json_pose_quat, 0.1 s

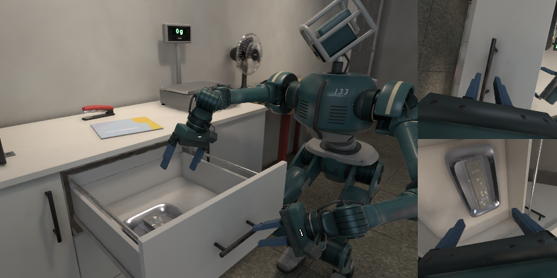R 658 -171 220, 35 -23 -91, 93 1 36, 104. L 629 104 109, 34 -82 -45, -1 -48 88, 29. Camera 1128 421 566, -67 -67 -33, -71 71 0
{"right": {"position": [0.658, -0.171, 0.220], "rotation": [0.208, 0.703, 0.679, 0.047], "gripper": 0.104}, "left": {"position": [0.629, 0.104, 0.109], "rotation": [0.502, 0.847, 0.086, 0.151], "gripper": 0.029}}

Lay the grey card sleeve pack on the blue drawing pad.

{"right": {"position": [0.674, -0.171, 0.169], "rotation": [0.203, 0.702, 0.680, 0.065]}, "left": {"position": [0.605, 0.137, 0.124], "rotation": [0.502, 0.847, 0.085, 0.149]}}
